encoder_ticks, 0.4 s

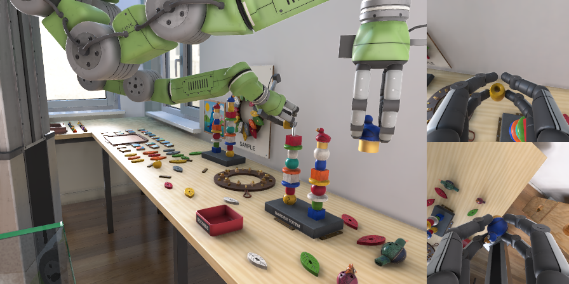R joints 26 44 55 12 124 143 -142, 602 -450 1109, 0 0 -100, -51 -86 0, 17, tips 18 -16 144, 18 18 145, -18 12 144, -18 -17 145. L joints -27 -6 74 34 104 83 -51, 675 104 1043, 73 46 -51, 53 -85 0, 4, tips 18 12 143, 18 -8 142, -18 -20 146, -18 20 146. Torso joints 758. Base. Camera 324 -881 1191, 10 97 -22, 99 -11 1
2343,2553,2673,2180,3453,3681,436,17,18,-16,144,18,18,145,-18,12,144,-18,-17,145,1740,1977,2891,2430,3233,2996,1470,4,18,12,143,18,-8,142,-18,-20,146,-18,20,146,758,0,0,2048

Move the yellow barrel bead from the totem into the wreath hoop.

2343,2553,2674,2180,3453,3681,435,2,19,-9,142,18,1,139,-18,6,142,-18,-1,138,1781,1986,2756,2423,3217,2899,1624,4,18,12,143,18,-7,142,-18,-8,142,-18,8,142,758,0,0,2048
